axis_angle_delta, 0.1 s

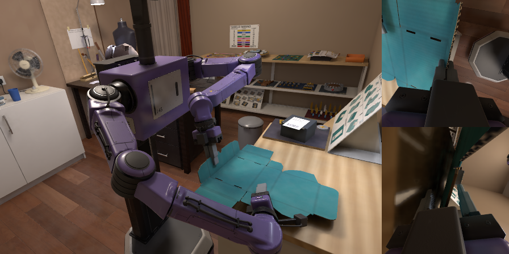R 552 -101 46, -24 93 -27, -39 16 91, 50. L 352 -57 88, 31 -17 -94, -95 -3 -31, 7. Base. Camera 678 -673 573, -50 75 -44, 85 53 -7

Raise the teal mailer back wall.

right position: 0.0 0.3 0.6; gripper: 1.0
left position: 0.0 0.0 0.0; rotation: -0.98 0.18 0.01 0.2; gripper: 0.0
base: 0.0 0.0 0.0
